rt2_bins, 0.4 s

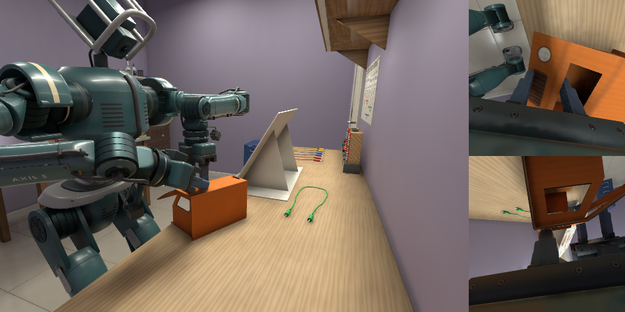R 444 -117 117, 24 86 -45, -97 24 -6, 0. L 368 -14 69, 3 -3 -100, 92 -40 4, 43. Base. Camera 719 -582 303, -39 90 -22, 92 40 2

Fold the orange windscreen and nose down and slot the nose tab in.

0 128 128 128 128 128 128 254 129 127 121 128 128 128 155 128 128 128
